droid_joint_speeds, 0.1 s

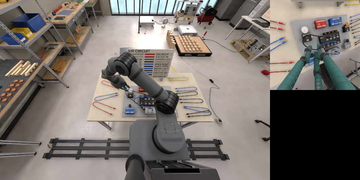R joints 0 -58 53 90 -44 63 -150, 495 244 242, 20 -38 -90, 46 -78 43, 24. Torso joints 982. Base. Head 0 57. Camera 10 169 970, 54 0 -84, 0 -100 0

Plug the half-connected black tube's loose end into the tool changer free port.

[-0.19, 0.36, 0.20, -0.27, 0.30, 0.36, -0.08, 0.81, 0.000, 0.000, 0.000, 0.00, 0.00, 0.00]
